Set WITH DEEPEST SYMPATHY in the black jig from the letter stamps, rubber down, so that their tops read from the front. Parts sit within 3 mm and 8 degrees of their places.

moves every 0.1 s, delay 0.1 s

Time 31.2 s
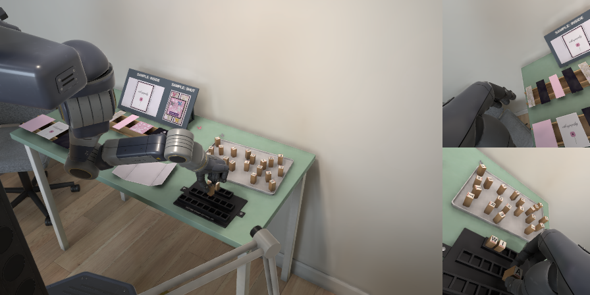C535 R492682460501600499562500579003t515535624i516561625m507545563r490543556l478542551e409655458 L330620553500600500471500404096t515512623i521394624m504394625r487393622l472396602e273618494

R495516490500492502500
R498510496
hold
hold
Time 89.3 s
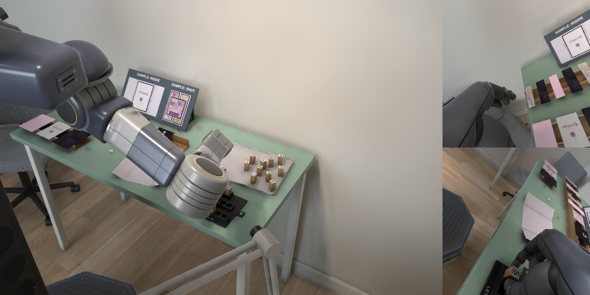C535 R472691467500600500416500554009t515531624i516564625m506545562r490543556l478541551e491614384 L330620553500600500471500404096t515512623i521394624m504394625r487393622l472396602e273618494

Rt500498500i499501500m500498508r500500505l500499504
Rm500499504r500500504l500499503
Rm500500502r500500502l500500502
R499495499m500500502r500500502e502495500
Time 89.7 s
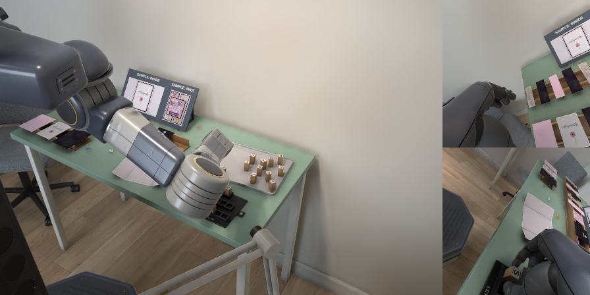C535 R472691467500600500416500554012t515528624i515566626m506543570r490541561l478540555e491614384 L330620553500600500471500404096t515512623i521394624m504394625r487393622l472396602e273618494

R499489499m500499503r500500502l501500502e504488499
R503482500500501500500m500500502r500500502e507480501
R507477501m500500502r500500502l500500502e507478501
R520479503500504500500r500500502l500500502e504485500
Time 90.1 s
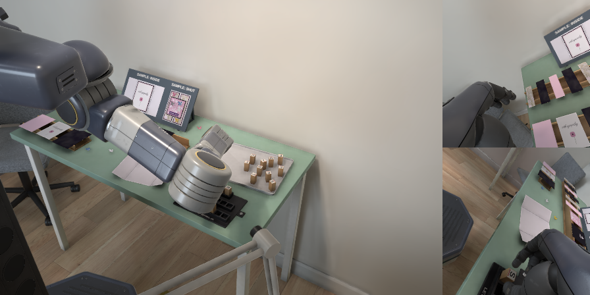C535 R473687467500600500416500554012t515527624i515566626m507542572r490541564l479539557e493609384 L330620553500600500471500404096t515512623i521394624m504394625r487393622l472396602e273618494

R534486505500507500500m500501502e503494502
R545493507500509500500r500499501e504499505
R550498508500510500500e506502510
R552500508500510500500e507503512
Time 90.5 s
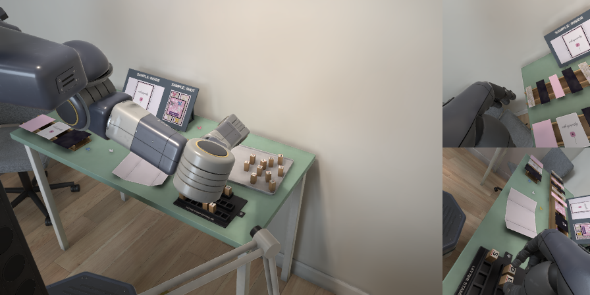C535 R486680469500600500421500562012t515527624i515566626m507543574r490541566l478539559e495605385 L330620553500600500471500404096t515512623i521394624m504394625r487393622l472396602e273618494

R551500508501510500500e508503514
R551499508500511499500e509503517
R552499508500511499500e509503519
R551500508500510499500e509508522
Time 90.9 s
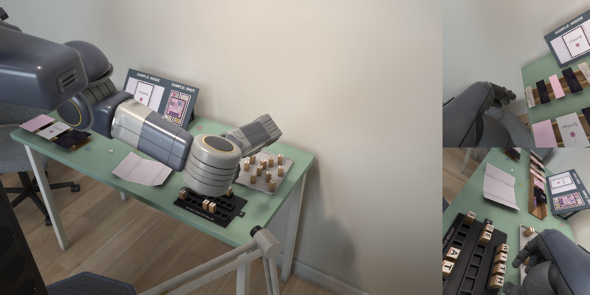C535 R509680474500600500432500573012t515527624i515566626m507543574r490540566l478539559e498607391 L330620553500600500471500404096t515512623i521394624m504394625r487393622l472396602e273618494

R551502508500510500500e509510526
R549503507500510500500e509506528
R545505506500509499500e509503529
R532507505500507499500
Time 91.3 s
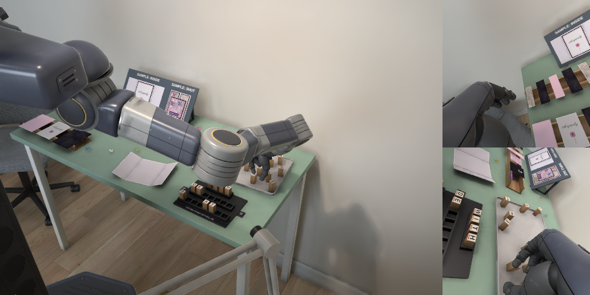C535 R531681478499600500444499583012t515527624i515566626m507543574r490540566l478539559e502610402 L330620553500600500471500404096t515512623i521394624m504394625r487393622l472396602e273618494

R518508503500504499500
R508506500
hold
hold
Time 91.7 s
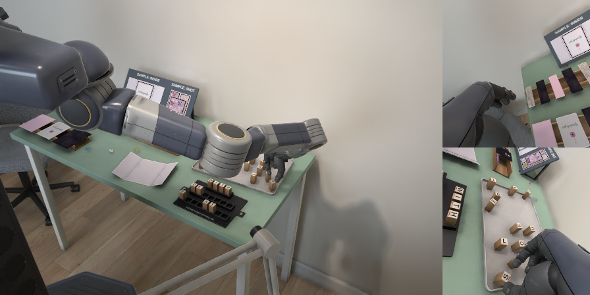C535 R541685480499600500450500586012t515527624i515566626m507543574r490540566l478539559e503612410 L330620553500600500471500404096t515512623i521394624m504394625r487393622l472396602e273618494

hold
hold
R499507499
R499514499500501500500
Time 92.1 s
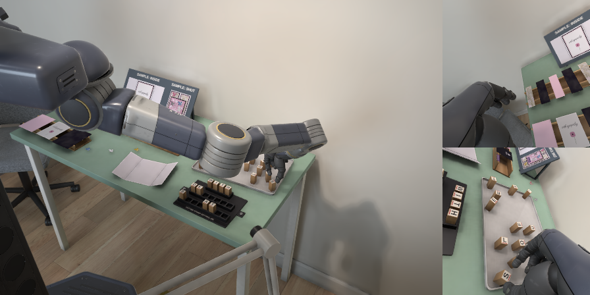C535 R541685480500600500450500586012t515527624i515566626m507543574r490540566l478539559e503612410 L330620553500600500471500404096t515512623i521394624m504394625r487393622l472396602e273618494

R498517500
R499514500
R499508500
hold
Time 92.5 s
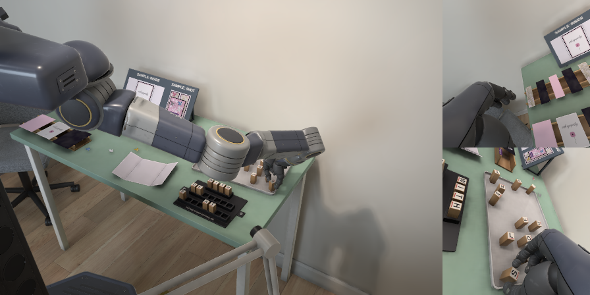C535 R541691480500600500450500587012t515527624i515566626m507543574r490540566l478539559e502616412 L330620553500600500471500404096t515512623i521394624m504394625r487393622l472396602e273618494

hold
hold
R500499499
Rt500505500i500494500
hold
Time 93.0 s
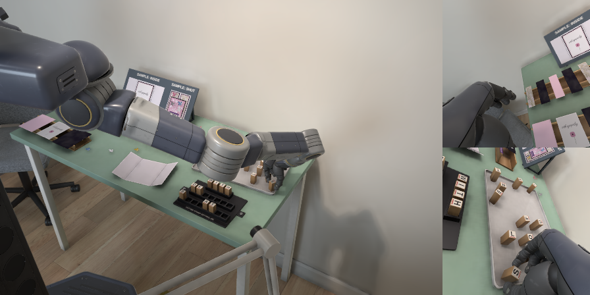C535 R541692480500600500450500587012t515528624i515566626m507543574r490540566l478539559e502616412 L330620553500600500471500404096t515512623i521394624m504394625r487393622l472396602e273618494

Rt500505500i501494500
Rt500504500i501494500
Rt500499500
Rt501504499i501495498
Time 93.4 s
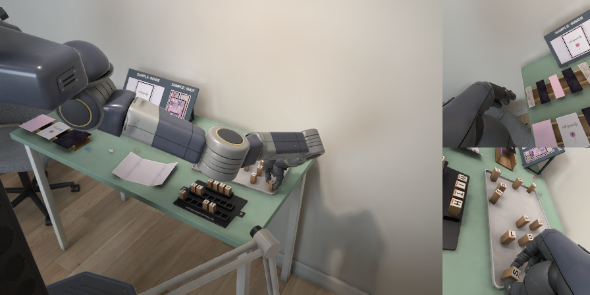C535 R541692480500600500450500587005t515532625i516560626m507543574r490540566l478539559e502616412 L330620553500600500471500404096t515512623i521394624m504394625r487393622l472396602e273618494

Rt501509497i501492496m500500497r500500498l501500498
Rt501513496i501490496r500500497
R499495499m500500497l501500497
R498487499500501500500m500500497r500500497
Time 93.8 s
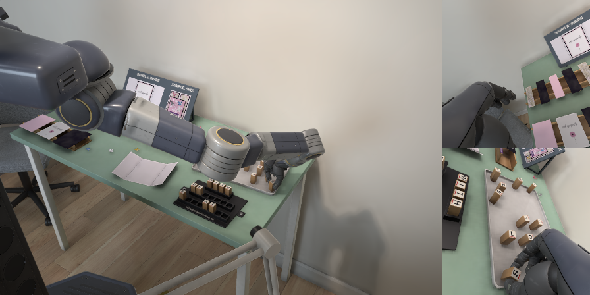C535 R541692480500600500450500587003t515533624i516559625m507544571r490540564l479539558e502616412 L330620553500600500471500404096t515512623i521394624m504394625r487393622l472396602e273618494

R496481498500508499500m500500497r500500497l501500498e499488480
R491478495500518499500i502489496m500500497l500500498e494485464
R486479492500527500500m500500497r500500497l500500498e488483454
R483484491500532500500e485483455
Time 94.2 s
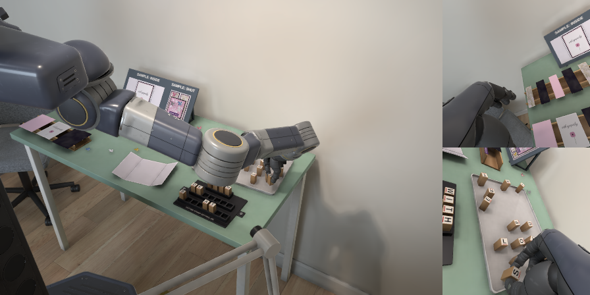C535 R538684478501600499467501594003t515533624i516559625m507544568r490540561l479540555e501612403 L330620553500600500471500404096t515512623i521394624m504394625r487393622l472396602e273618494

R481489491501535500500m500500497r500501497l500501498e485477460
R481492492501536500500e490463471
R483494494501530501500t502511497m500500497l500501498e498456488
R488496496501519501500m500501498r500501498
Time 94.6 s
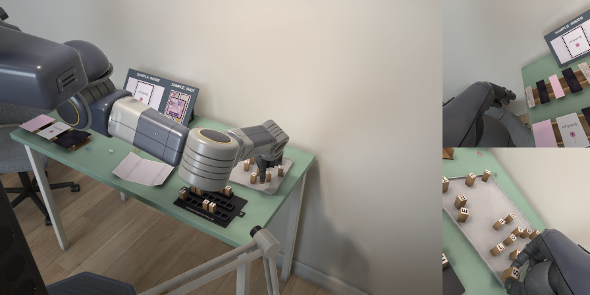C535 R531680474501600499518500598003t515533624i516559625m507544565r490541558l478541553e496600386 L330620553500600500471500404096t515512623i521394624m504394625r487393622l472396602e273618494

R493498498501512500500
R495499498500510500500r499501499l500501499
R495499497500510500500
R495499497500511500500r499502499
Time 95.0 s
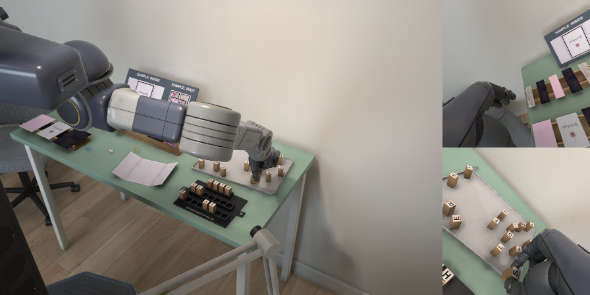C535 R528679473500600500536500593004t515533624i516559625m507545563r490541556l478541551e497587387 L330620553500600500471500404096t515512623i521394624m504394625r487393622l472396602e273618494

R495498497500511500500e505468520
R492499497500511501500e500492503
R490500497500514501500e494522481
R492499496500516500500
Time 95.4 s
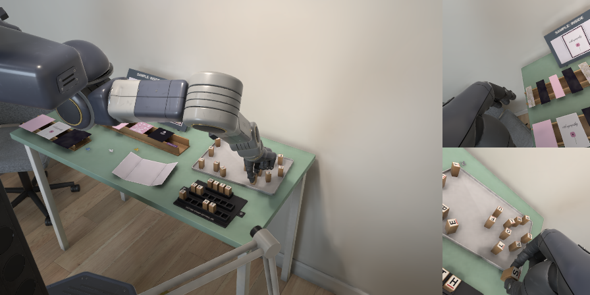C535 R525679472500600499551501586004t515533624i516559625m507545563r489543556l478542551e498576392 L330620553500600500471500404096t515512623i521394624m504394625r487393622l472396602e273618494

R494498495501517499500
R492499495500519500500
R487499494500526500500e490540488
R483500492500533500500e497530499
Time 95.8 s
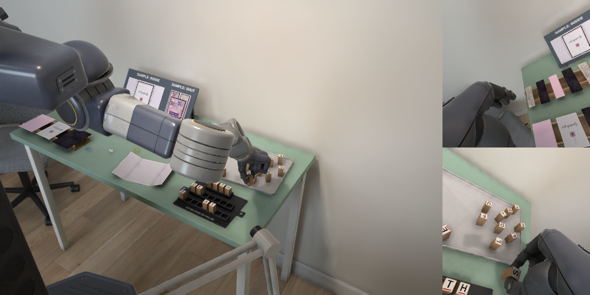C535 R521679470499600500573501568004t515533624i516559625m507545563r489543556l478542551e494592381 L330620553500600500471500404096t515512623i521394624m504394625r487393622l472396602e273618494

R483500491500536499500e508513513
R483500491499536499500e513512521
R482501491499535500500e510523522
R481503491500535500500e507531524
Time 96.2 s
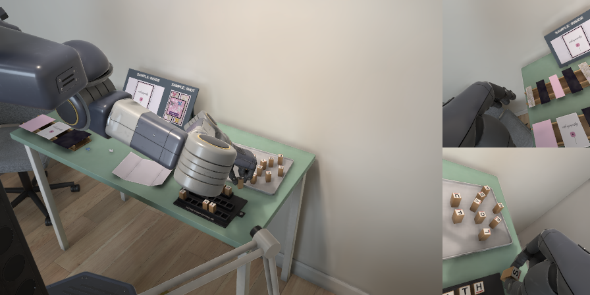C535 R514679466500600500598500522004t515533624i516559625m507545563r489543556l478542551e495602384 L330620553500600500471500404096t515512623i521394624m504394625r487393622l472396602e273618494

R481505491499536500500e507532526
R482507491499535501500e504533528
R483510492499533501500e502529526
R485513493499528500500e504518525
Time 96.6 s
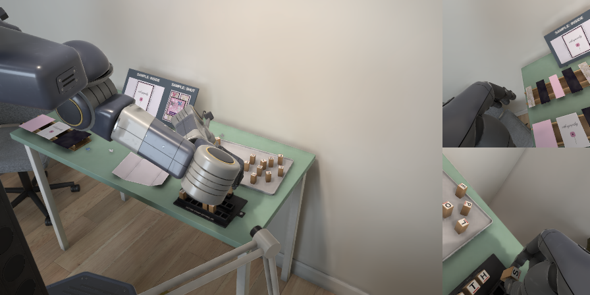C535 R507681463500600501595500470004t515533624i516559625m507545563r489543556l478542551e497616394 L330620553500600500471500404096t515512623i521394624m504394625r487393622l472396602e273618494

R489515495499518500500e503510517
R495514496499509500500e500508509
R498507498
R499502499500501501500
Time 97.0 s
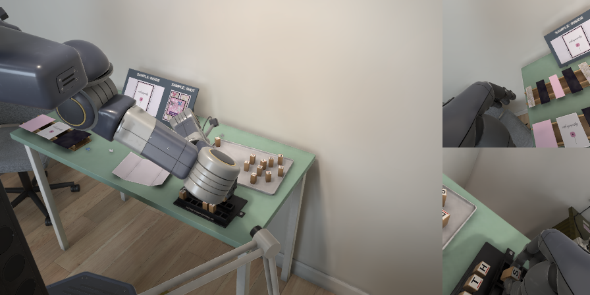C535 R503687461501600499585499448004t515533624i516559625m507545563r489543556l478542551e497622401 L330620553500600500471500404096t515512623i521394624m504394625r487393622l472396602e273618494

hold
hold
R500502499500502500500
R499505498500504500500
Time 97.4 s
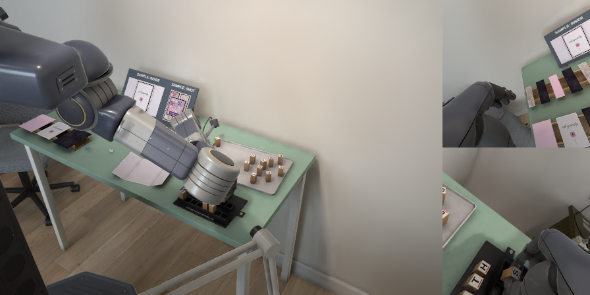C535 R503687461500600500585500447004t515533624i516559625m507545563r489543556l478542551e497622401 L330620553500600500471500404096t515512623i521394624m504394625r487393622l472396602e273618494

R499507499
R500508499
R500508499
R500507499
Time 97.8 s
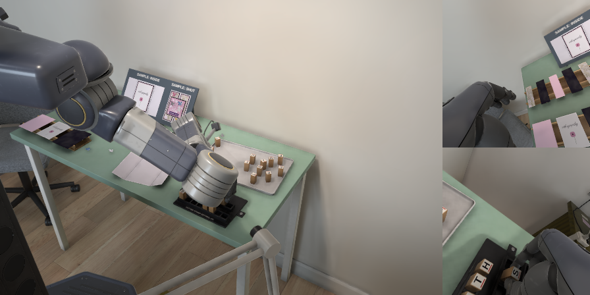C535 R503691461500600499583500445004t515533624i516559625m507545563r489543556l478542551e496624402 L330620553500600500471500404096t515512623i521394624m504394625r487393622l472396602e273618494

hold
hold
hold
Rt501506499i501495499
Rt500501500i500499500
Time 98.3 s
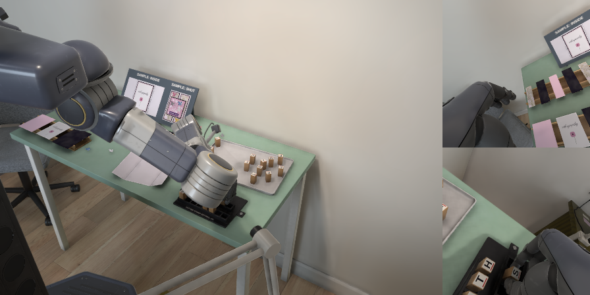C535 R503692461500600499583500444004t515533624i516559625m507545563r489543556l478542551e496625402 L330620553500600500471500404096t515512623i521394624m504394625r487393622l472396602e273618494

Rt500499500i500501500
Rt500497500i500502500
Rt500496500i499504500
Rt500495500i499506500m500500502r500499502l500499501
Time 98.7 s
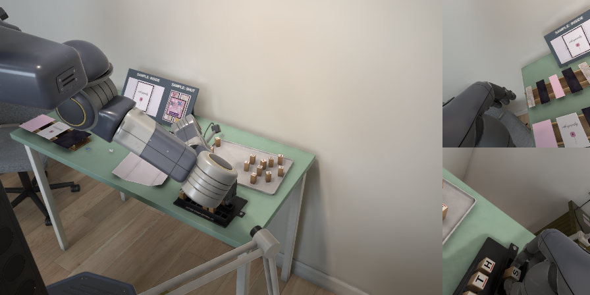C535 R503692461500600499583500445007t515531624i516561626m507545563r489543556l478542551e496625402 L330620553500600500471500404096t515512623i521394624m504394625r487393622l472396602e273618494

Rm500499505r501497503l500500503
Rm500499504r500499505l500499503
Rm499499506r500499504l501498506
Ri500501500m499501504r500501505
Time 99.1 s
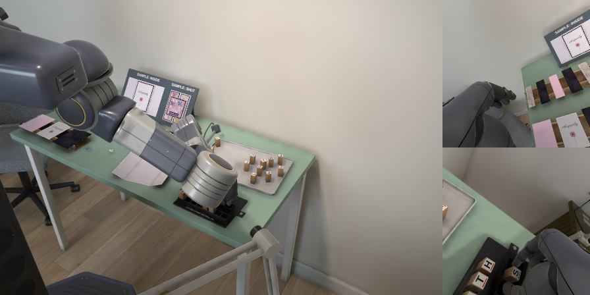C535 R503692461500600499583500445014t515526624i515567626m507544567r490541559l478541553e496625402 L330620553500600500471500404096t515512623i521394624m504394625r487393622l472396602e273618494

R500496499m499501504r500499505l500500503
R499490499m500500502r500499504l500500502
R502483502m500500502r500500502
R508478508500498500500m500500502r500500501e508489506
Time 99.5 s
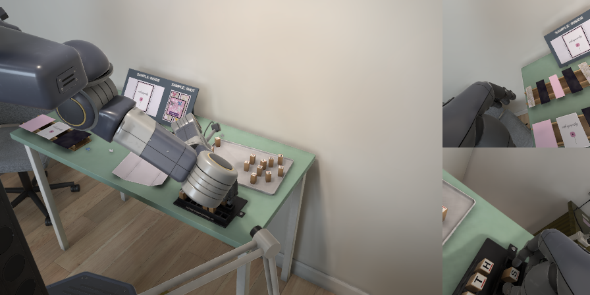C535 R503690461500600499583500445015t515526624i515568626m506544572r490540565l478540558e496625402 L330620553500600500471500404096t515512623i521394624m504394625r487393622l472396602e273618494

R516478517500495500500m500500502l501500501e511486512
R525483527500493500500e512486519
R532490534500491500500e511488523
R535496537501490500500e510489526
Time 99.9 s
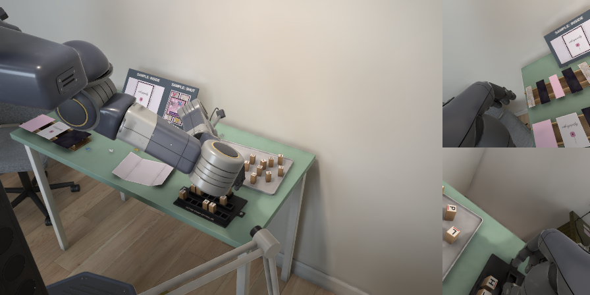C535 R509681468500600499587500450015t515526624i515568626m506544574r490540566l479539559e500619406 L330620553500600500471500404096t515512623i521394624m504394625r487393622l472396602e273618494

R536499537501490499500e509490526
R536499537501490499500e507492528
R536499538500490500500e505493529
R536499537500490500500e504493530
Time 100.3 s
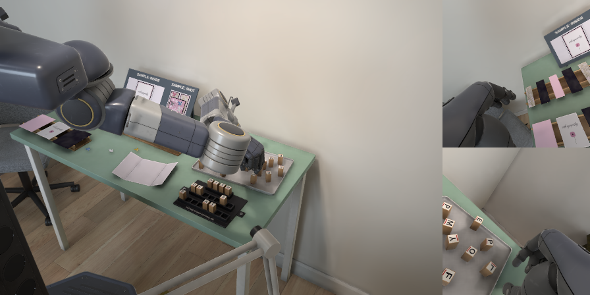C535 R525681485500600499593500463015t515526624i515568626m506544574r490540566l479539559e503615418 L330620553500600500471500404096t515512623i521394624m504394625r487393622l472396602e273618494

R536501537501490499500e502494530
R536501538501490499500e500496531
R534502536501490499500e498498533
R531505533501491499500e496499533
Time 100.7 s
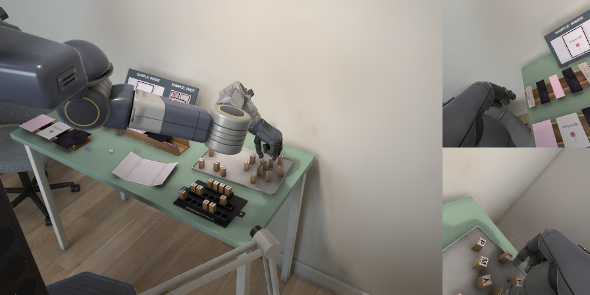C535 R540681502499600499597500477015t515526624i515568626m506544574r490540566l479539559e504612432 L330620553500600500471500404096t515512623i521394624m504394625r487393622l472396602e273618493

R525507525501493499500
R515508514500495499500
R507507505
R502504500
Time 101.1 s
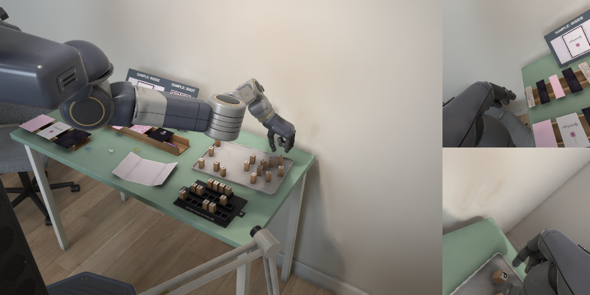C535 R550683514500600499599500488015t515526624i515568626m506544574r490540566l479539559e502612443 L330620553500600500471500404096t515512623i521394624m504394625r487393622l472396602e273618493

hold
hold
hold
R500507500
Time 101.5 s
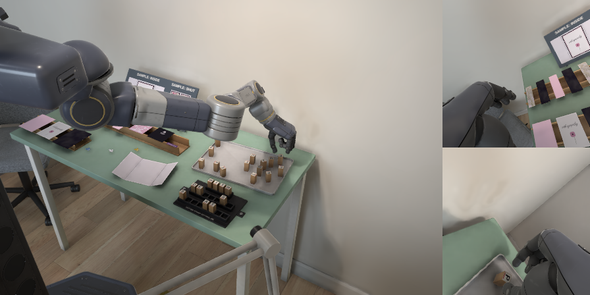C535 R551685514500600499599500489015t515526624i515568626m506544574r490540566l479539560e502613444 L330620553500600500471500404096t515512623i521394624m504394625r487393622l472396602e273618493

R499515500
R499517500
R500514499
R500508499
